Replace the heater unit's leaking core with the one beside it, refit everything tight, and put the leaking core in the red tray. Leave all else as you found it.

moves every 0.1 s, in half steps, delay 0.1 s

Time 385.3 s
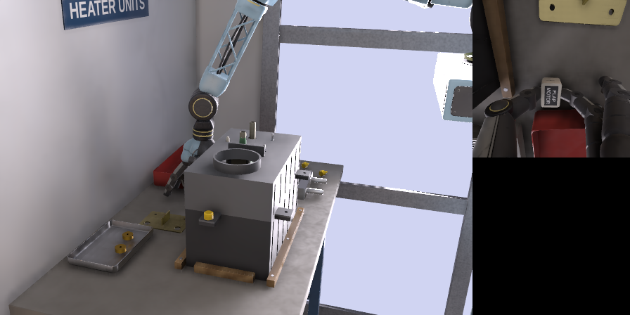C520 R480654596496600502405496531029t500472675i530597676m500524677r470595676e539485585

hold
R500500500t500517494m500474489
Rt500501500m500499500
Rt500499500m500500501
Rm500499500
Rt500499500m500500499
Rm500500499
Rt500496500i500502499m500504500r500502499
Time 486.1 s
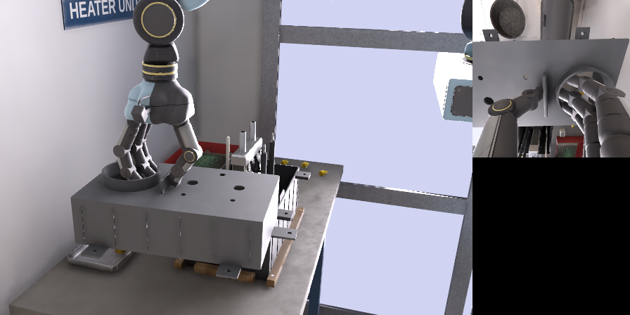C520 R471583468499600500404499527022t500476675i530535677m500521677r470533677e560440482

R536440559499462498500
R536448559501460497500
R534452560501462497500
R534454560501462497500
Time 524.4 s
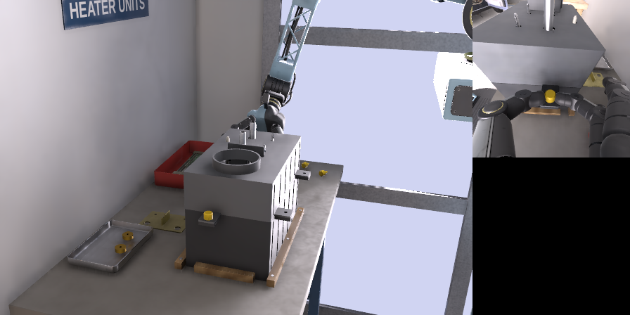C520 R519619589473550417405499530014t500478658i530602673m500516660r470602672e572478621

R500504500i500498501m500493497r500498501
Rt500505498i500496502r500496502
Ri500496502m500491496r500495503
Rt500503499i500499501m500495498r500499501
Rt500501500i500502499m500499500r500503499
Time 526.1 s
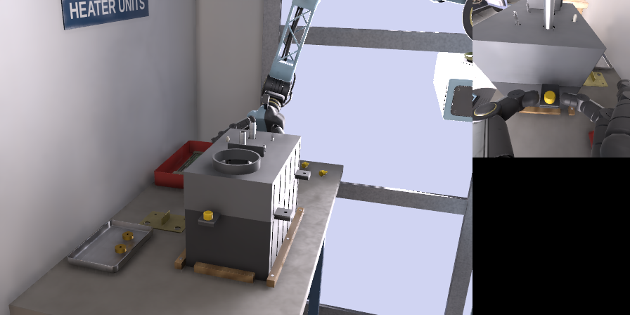C520 R519620589473550418405499530036t500467658i530622659m500526660r470620660e572478621

R509476494e503476492
R521476487499500498500r500501499e506474493
R530484484t500502500e510478498
R529496486e507490502
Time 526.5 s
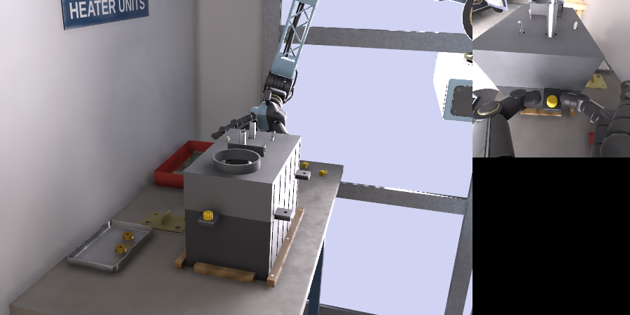C520 R521616588473550418405499531032t500471658i530624657m500526660r470624657e572474620

R520508490
R509516496
R504518499
R502520499
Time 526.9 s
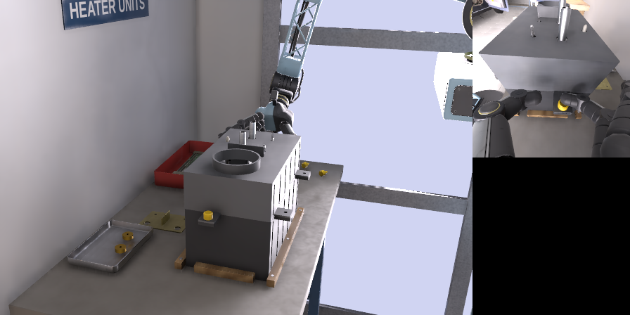C520 R525616585473550417405499531032t500471658i530624657m500526660r470624657e574473621

R503520501
hold
Rm500499502
R503518501
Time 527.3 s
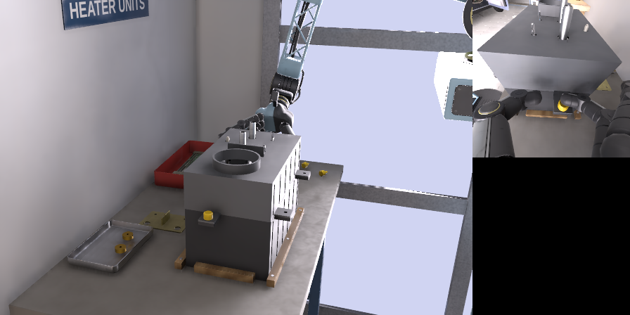C520 R525617585473550418405497530032t500471658i530624657m500526658r470624657e574473621

Rm500499503
R503516503
R504502505m500498503
R506486509m500498503
R504470509m500498502
R504460509m500499500
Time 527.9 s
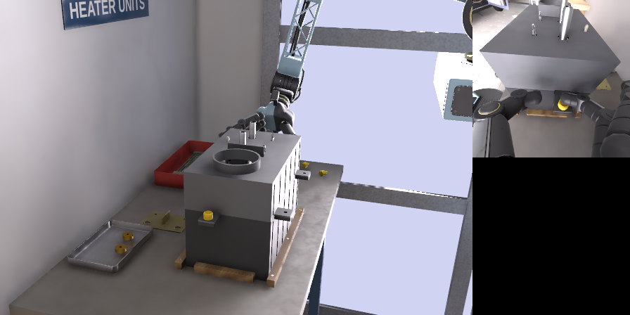C520 R525616586473550418405498530031t500472658i530624657m500526661r470624657e574472621

R502470506m500500499
hold
Rm500501499
Rm500501499
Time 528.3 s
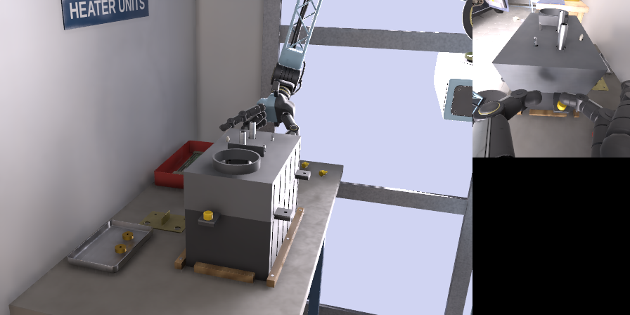C520 R526610587473550418405499531030t500472658i530624657m500525661r470624657e576467620

hold
Rt500499502m500502502
Rt500487512m500514512
Rt500464520m500537519
Rt500446516m500554515
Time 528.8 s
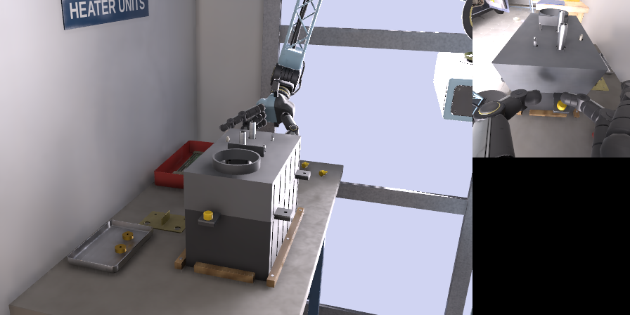C520 R526610587473550417405500530038t500469662i530624657m500530665r470624657e576468620

Rt500453507m500548505
Rm500529498
Rt500484497
Rt500492497
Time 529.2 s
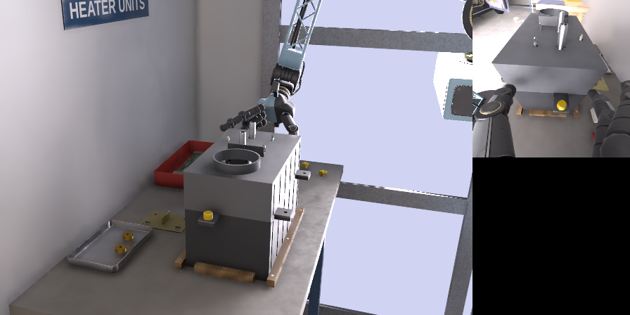C520 R526610587473550417405499530149t500415678i530624657m500587679r470624657e576468620

Rt500496498
R501496502t500502499m500497500
R501486504t500506499m500493500
R501470508t500509500m500490500
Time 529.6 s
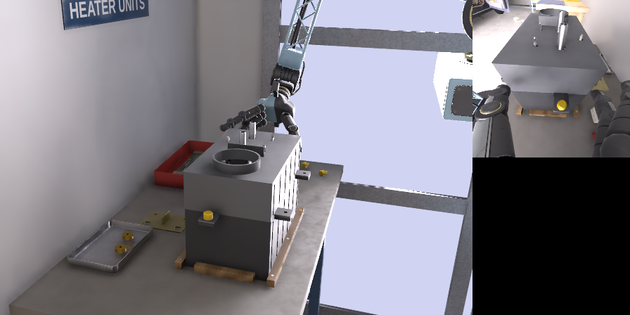C520 R526610587473550417405500530152t500409676i530624657m500589678r470624657e576467620

R501454514t500510500m500490500
R500440522502500499500t500510500m500490500e511450478
R501430523504500499500t500508500m500490500
R499422524504500499500t500507500m500489500
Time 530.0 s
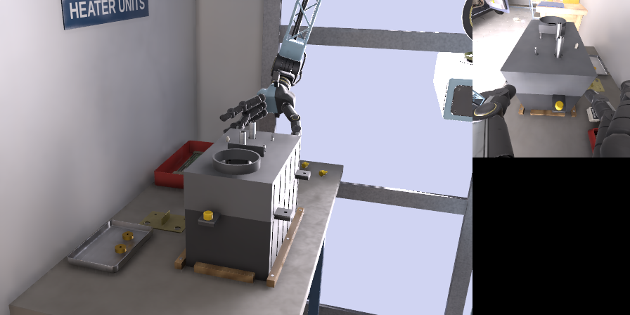C520 R526602590473550418405499531132t500420677i530624657m500576678r470624657e578461618

R497418525506500498500t500506500m500489500
R494416528509500496500t500506499m500489500
R488416529516500496500t500507499m500489500
R477420529523500493500t500508499m500489500
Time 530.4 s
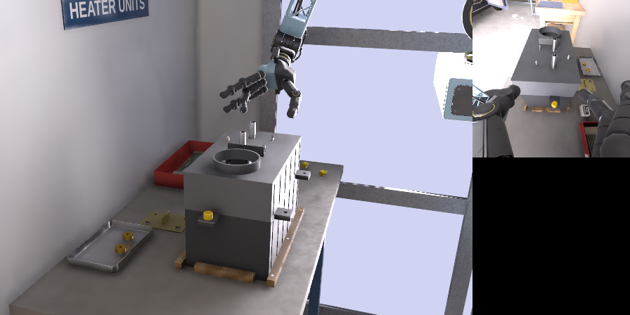C520 R526586596474555420405500531111t500428677i530624657m500563678r470624657e582447611

R465428527532500489500t500509500m500489500
R453442523542500488500t500509500m500489500
R443460518552500486500t500509500m500488500
R434478513558500483500t500509500m500488500e487448406
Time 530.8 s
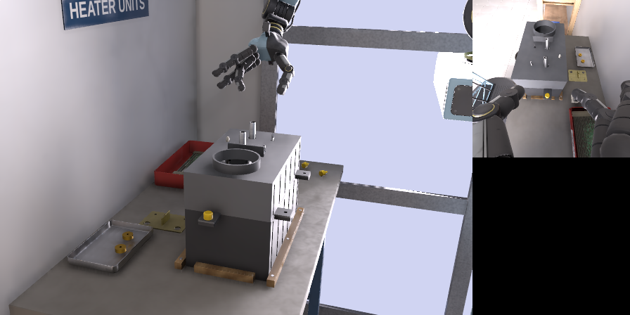C520 R520572601478572434405499531089t500437676i530624657m500549678r470624657e584431596

R423500507564500481500t500509500m500495500e482466423
R416516505562500484500t500509500m500495500e470486435
R410524506555500487500t500510500e451504442
R411530503546500491500t500511500m500497500e438520447
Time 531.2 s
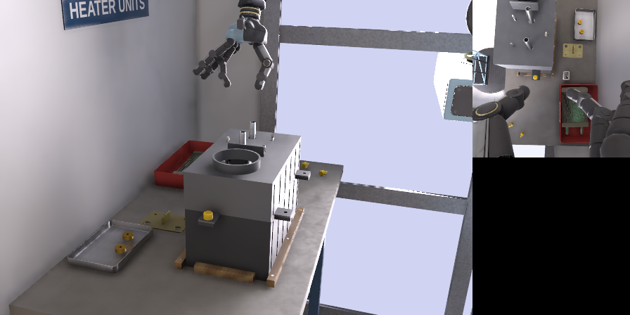C520 R506571604488594468405499531069t500447676i530624657m500540678r470624657e579424580

R413534504536500492500t500511500e430532448
R420538504528500495500t500502500i500499501m500494499r500499501
R424544504520500496500t500501500i500501500m500499500r500501500
R436556502514500499500t500503500
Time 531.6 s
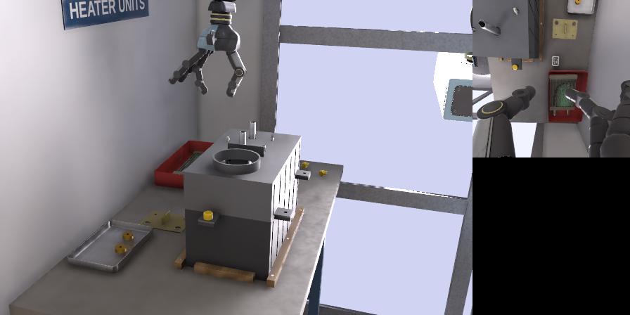C520 R489578606495600492405497531055t500458676i530624657m500536678r470624657e566430570

R454572497510500498500m500502500
R470582490506500500500t500504500
R482588488504500500500
R489590487
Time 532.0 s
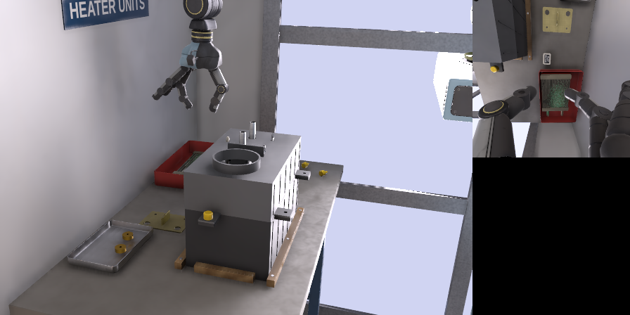C520 R479590606496600499405497531053t500460676i530625657m500536678r470625656e554441567

R494590485503500501500
R498588484
R502588484
R504588483
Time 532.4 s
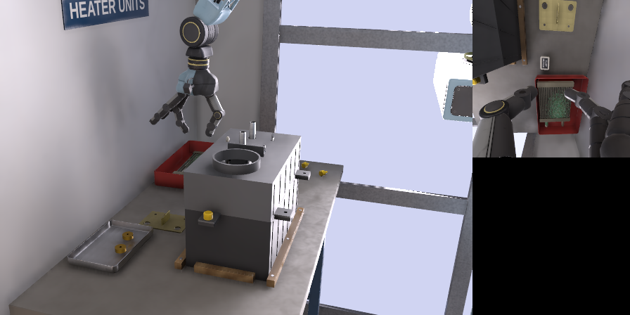C520 R477608603497600500405497531052t500461676i530625657m500536678r470625656e547452567

R506588483
R508584482503500501500
R509582484
R509578484
